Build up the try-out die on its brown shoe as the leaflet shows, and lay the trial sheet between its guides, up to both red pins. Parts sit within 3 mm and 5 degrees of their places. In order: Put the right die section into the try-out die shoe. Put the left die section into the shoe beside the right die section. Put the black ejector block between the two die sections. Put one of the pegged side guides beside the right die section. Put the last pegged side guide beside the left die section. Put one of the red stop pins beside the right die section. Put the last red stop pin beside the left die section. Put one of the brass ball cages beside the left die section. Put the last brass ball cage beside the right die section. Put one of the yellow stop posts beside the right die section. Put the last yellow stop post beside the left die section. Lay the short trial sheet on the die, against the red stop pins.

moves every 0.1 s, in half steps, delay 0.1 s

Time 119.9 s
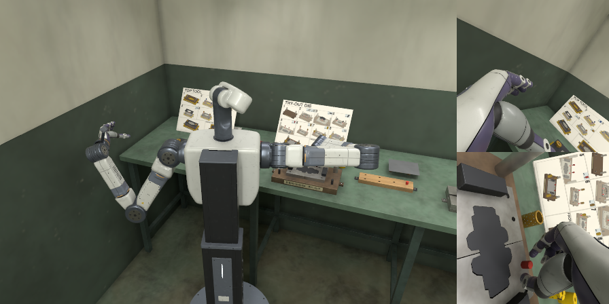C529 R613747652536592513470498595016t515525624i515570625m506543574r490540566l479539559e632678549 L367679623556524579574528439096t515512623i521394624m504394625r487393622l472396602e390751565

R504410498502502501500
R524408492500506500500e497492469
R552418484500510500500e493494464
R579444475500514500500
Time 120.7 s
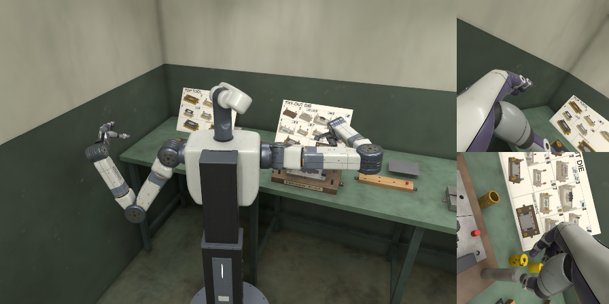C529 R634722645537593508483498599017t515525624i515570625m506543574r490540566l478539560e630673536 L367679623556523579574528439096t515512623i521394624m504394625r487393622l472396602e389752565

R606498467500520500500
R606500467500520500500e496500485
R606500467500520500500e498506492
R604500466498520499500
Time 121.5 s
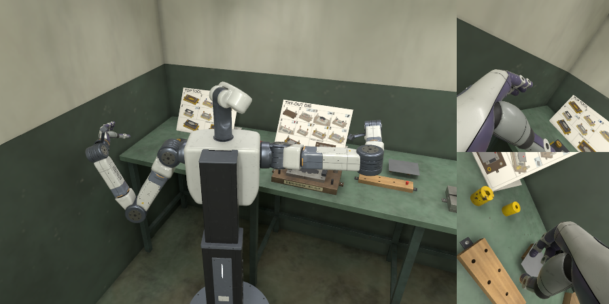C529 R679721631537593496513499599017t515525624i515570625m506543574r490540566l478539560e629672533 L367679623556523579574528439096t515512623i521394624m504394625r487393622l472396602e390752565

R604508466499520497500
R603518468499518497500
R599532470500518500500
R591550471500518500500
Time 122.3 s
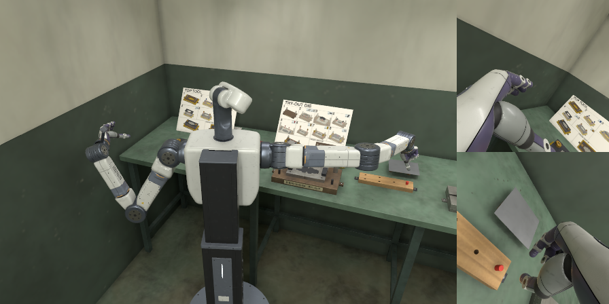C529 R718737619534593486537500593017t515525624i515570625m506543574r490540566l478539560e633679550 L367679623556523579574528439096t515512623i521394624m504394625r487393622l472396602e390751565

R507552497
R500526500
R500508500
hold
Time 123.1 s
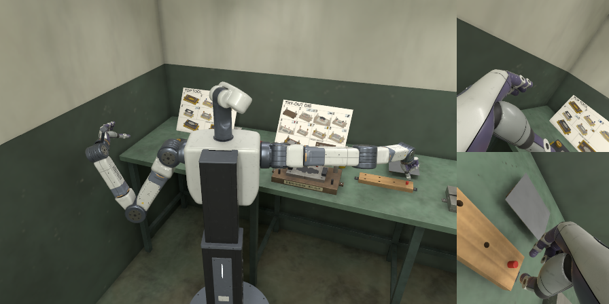C529 R720751618535593485539500592016t515525624i515569625m506543574r490540566l478539560e633683557 L367679623556523579574528439096t515512623i521394624m504394625r487393622l472396602e390752565

R500538500t501503500i500496500m500500499r500500499l501500499
R500524500t500499500i499501500m500500501r500500501l501500500
Rt499500500i499500500
Rt500499500
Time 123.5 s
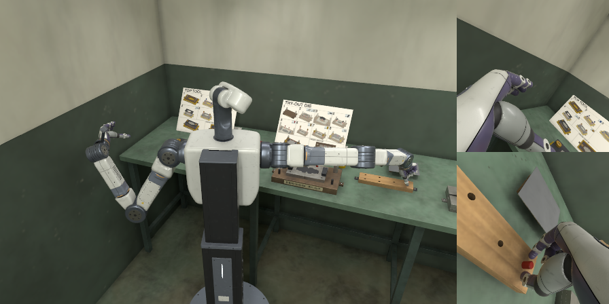C529 R720758618534593485539501592012t515527624i515566625m506543574r490540566l479539559e633685559 L367679623556524579574528439096t515512623i521394624m504394625r487393622l472396602e390752565

hold
Rt500505500i500495500
Rr500500499
Rt500505500i501494500
Rt500504500i501495500
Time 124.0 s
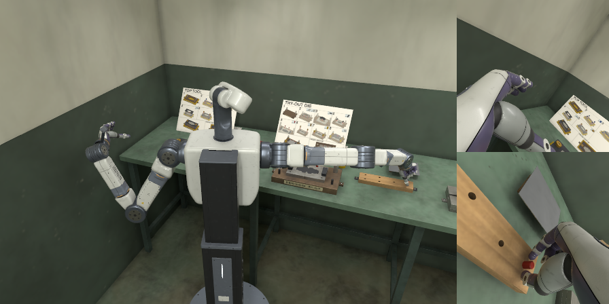C529 R720758618534593485539501592008t515530624i515563626m506543574r490540566l479539559e633685559 L367679623556523579574528439096t515512623i521394624m504394625r487393622l472396602e390752565

Rt500504500i501495500
Rt500504500i501495500
Rt500501499i500498499
Rt500505498i500494498m500500498r500500499l500500499
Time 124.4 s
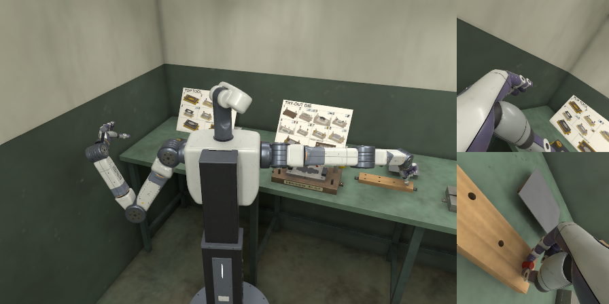C529 R720757618534593485539500592002t515534625i516559626m506543575r490540566l479539559e633684559 L367679623556523579574528439096t515512623i521394624m504394625r487393622l472396602e390752565

R500498500t501509497i501491497m500500497r500500497l500500497
R500488500i501492497m500500497
R500472500i501492497m500500497r500500497l500500497
R501458498m500500497r500500497
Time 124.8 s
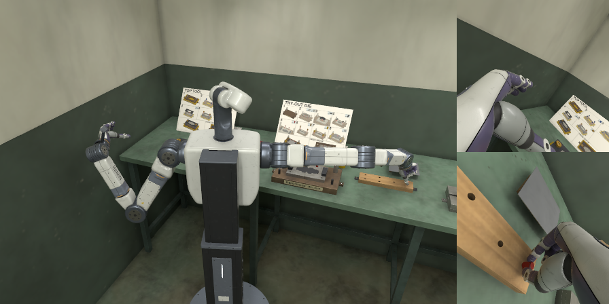C529 R720757618534593485539500592001t515534624i516557625m506544572r490540563l479539557e633684559 L367679623556524579574528439096t515512623i521394624m504394625r487393622l472396602e390752565

R497446501m500500497r500500497l501501498
R492428502500498500500m500500497r500500497l501501498
R484410506500496500500
R470402509500492500500m500500497r500501497l500500498
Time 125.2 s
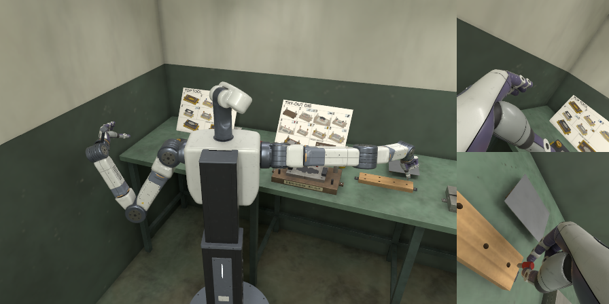C529 R719743618535593485538500593001t515534624i516557625m506544568r490540560l479540554e633679552 L367679623556524579574528439096t515512623i521394624m504394625r487393622l472396602e390752565

R454408515502490501500e495484453
R436420520502486501500m500500497l500501498e493490452
R420434526500482500500
R410454531500478500500m500501498r499501499l500501499
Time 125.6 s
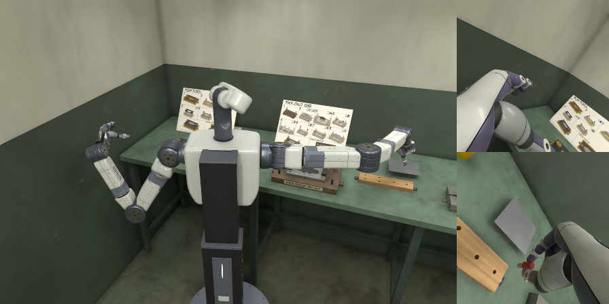C529 R710726621536593489531500595001t515534624i516557625m506544565r490541557l479541552e632677544 L367679623556523580574528439096t515512623i521394624m504394625r487393622l472396602e389752565

R401472533499476502500
R399486534499474502500
R397496535499474502500m500500499r500502499
R395500536501474503500
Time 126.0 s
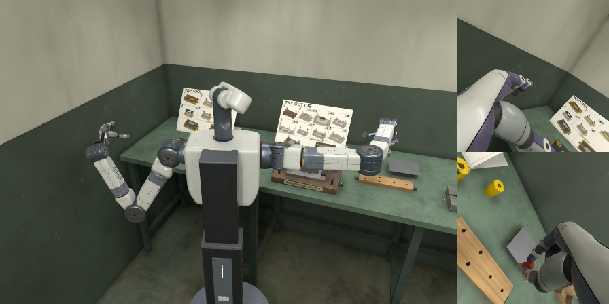C529 R688718629538592495512500599002t515534624i516557625m507545563r490542556l478542551e629674535 L367679623556524580574528439096t515512623i521394624m504394625r487393622l472396602e389752565

R396502534501476503500
R396502534501476503500
R395502536501474503500
R395502536499474502500e502508504
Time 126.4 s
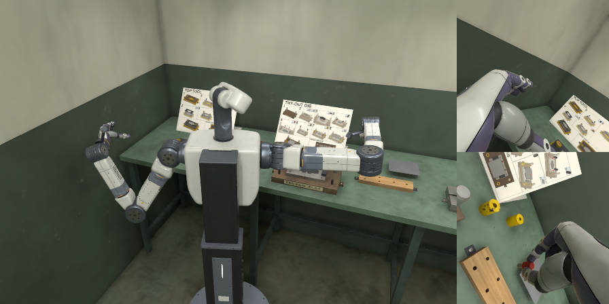C529 R665718636538593502495500600002t515534624i516557625m507545563r490543556l478542551e629673533 L367679623556523580574528439096t515512623i521394624m504394625r487393622l472396602e389752565

R397502535499474502500
R400500535500476500500
R397500535502476501500
R396500534501476503500
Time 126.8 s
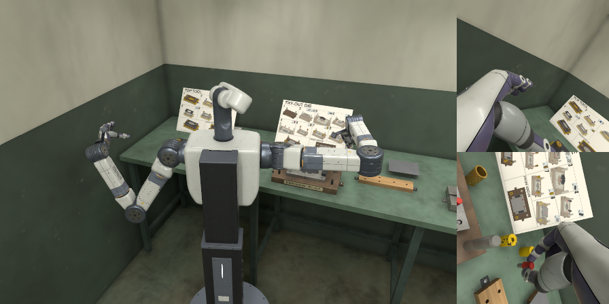C529 R644718644537593509476500597002t515534624i516557625m507545563r490543556l478542551e630674536 L367679623556524579574528439096t515512623i521394624m504394625r487393622l472396602e389752565

R396500534499474502500
R399504534500474500500
R399510534500474500500
R401518533499476502500
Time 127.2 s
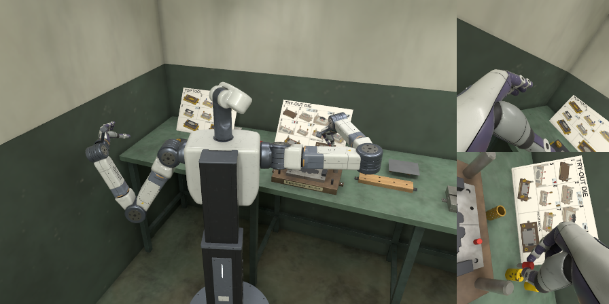C529 R621718651534593516458500591002t515534624i516557625m507545563r490543556l478542551e632676543 L367679623556523579574528439096t515512623i521394624m504394625r487393622l472396602e389752565

R404530532499478502500
R414548529502478501500
R423564526502480501500
R445578518500486500500
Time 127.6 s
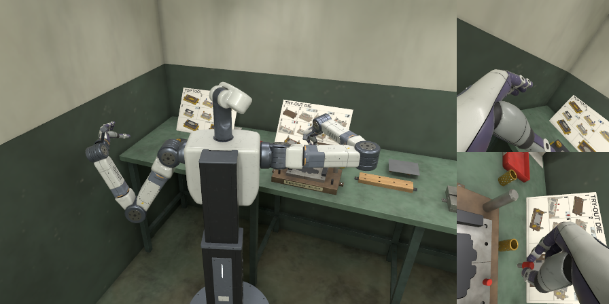C529 R601727658531593521444500583002t515534624i516557625m507545563r490543556l478542551e633680554 L367679623556524579574528439096t515512623i521394624m504394625r487393622l472396602e389752565

R463584512500492500500
R482572505
R494550501502498501500
R500524500
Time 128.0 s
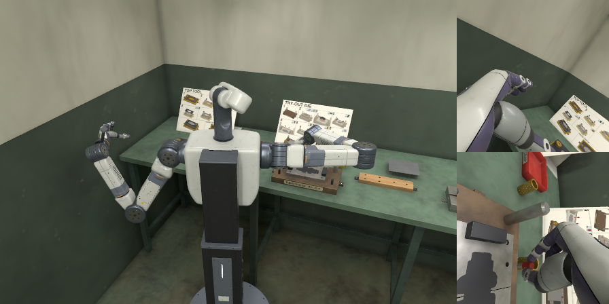C529 R595741660530593522440500580002t515534624i516557625m507545563r490543556l478542551e633682559 L367679623556524579574528439096t515512623i521394624m504394625r487393622l472396602e389752565

hold
R500500500
hold
hold
R498506499498500499500
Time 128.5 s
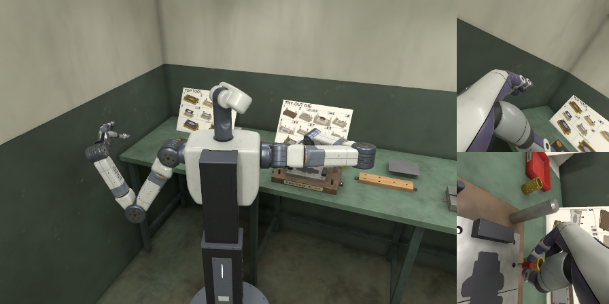C529 R595744660530593523439500580002t515534624i516557625m507545563r490543556l478542551e633683559 L367679623556523579574528439096t515512623i521394624m504394625r487393622l472396602e389752565

R497510498
R496512499
R498512499
R500514500
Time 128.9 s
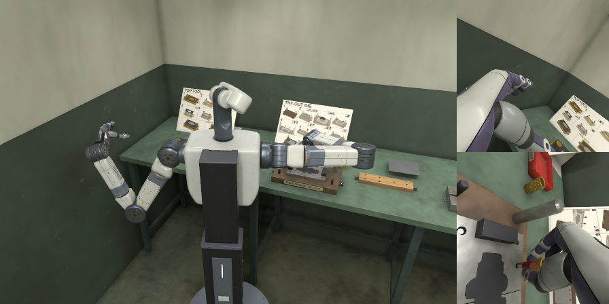C529 R594746660530593522439501579002t515534624i516557625m507545563r490543556l478542551e633683560 L367679623556523579574528439096t515512623i521394624m504394625r487393622l472396602e389752565

R500514500
R500514500
R500514500
R500510500
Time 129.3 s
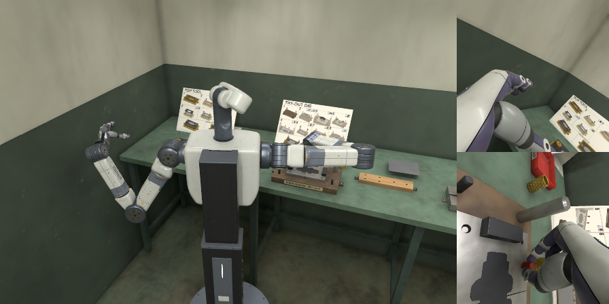C529 R594750660530593522439501580002t515534624i516557625m507545563r490543556l478542551e633684561 L367679623556523579574528439096t515512623i521394624m504394625r487393622l472396602e389752565

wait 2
Rt500504499i500496499
Rt500499500i500499500
Rt500498500i500502500
Rt500496500i499504500
Rt500492500i499510500m500500502r500499502l500499501
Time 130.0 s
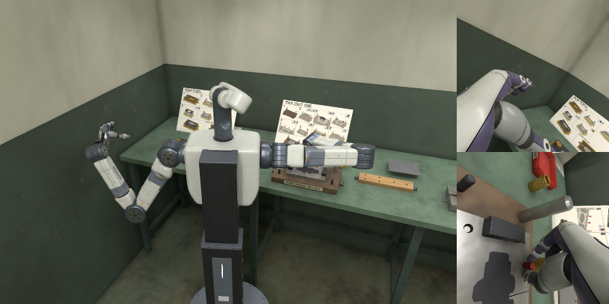C529 R594750660530593522439501580005t515531624i516560625m507545563r490543556l478542551e633684561 L367679623556523579574528439096t515512623i521394624m504394625r487393622l472396602e389752565

Rt500494500m500497504r500497503l501497503
Rm500500505r500499505l500498505
Rm500500504r500499503l500499503
Rm500502505r500500502l500500502
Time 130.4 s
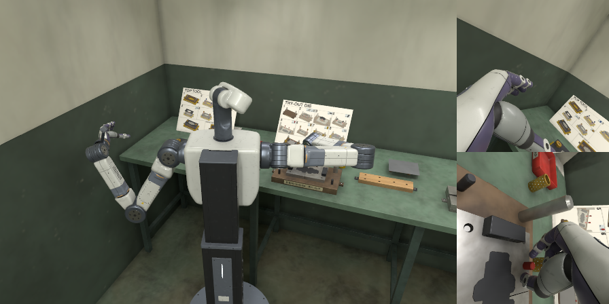C529 R594750660530593522439501580015t515526624i515569625m507544568r490541561l478539555e633684561 L367679623556523579574528439096t515512623i521394624m504394625r487393622l472396602e389752565

Rm500500506r500501504l501500502
R500490500r500501504
R500470500r500500502l500500502
R500444500r500499501l500500502
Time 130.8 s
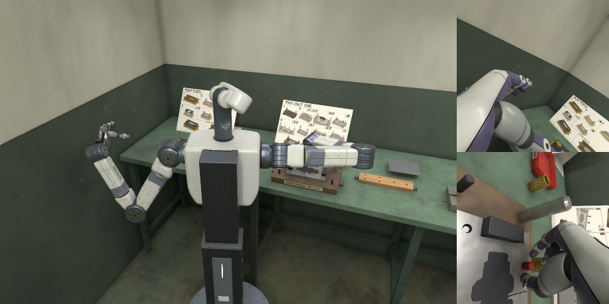C529 R594748660530593522439501580016t515525624i515569625m507544573r490542564l479539557e633684560 L367679623556524579574528439096t515512623i521394624m504394625r487393622l472396602e389752565

R500420500r500499501
R500418500l500500502
R500436500r500499501
R499460502
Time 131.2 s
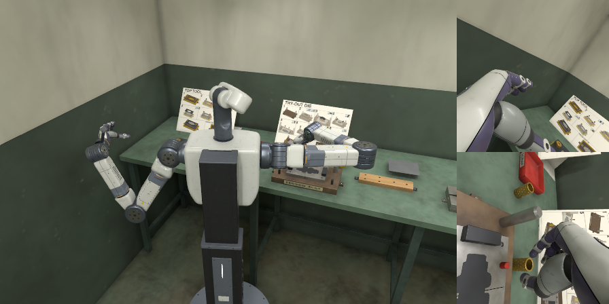C529 R594733660530593522439500580016t515525624i515569625m507544573r490541565l478539559e633682558 L367679623556523579574528439096t515512623i521394624m504394625r487393622l472396602e389752565

Rr500500501
R500498500
hold
R500500500
Rt500499500i500502500m499500501
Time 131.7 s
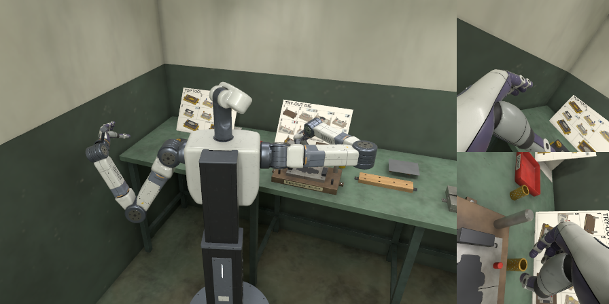C529 R594730660530593522439501580016t515525624i515569625m507544573r490540566l478539560e633681558 L367679623556523579574528439096t515512623i521394624m504394625r487393622l472396602e389752565

Rt500491502i500511502m499501511
Rt500478502i503523502m498513534
Rt500469499i506529499m498543547
Rt500472497i506523497m499557537
Ri506514497m502543516
